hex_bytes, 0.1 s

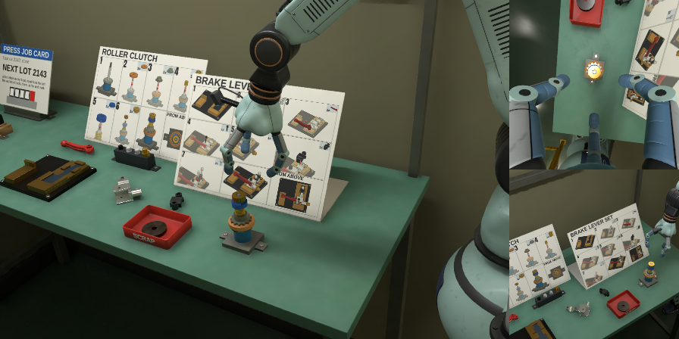R -46 502 891, -26 96 11, 76 13 63, 80, tips 0 -48 146, 41 24 146, -42 24 146. Base. Camera 714, -3 50 86, 100 7 0

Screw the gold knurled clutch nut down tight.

7DC81975D8678C98006E6800800800800800800800800800800800800
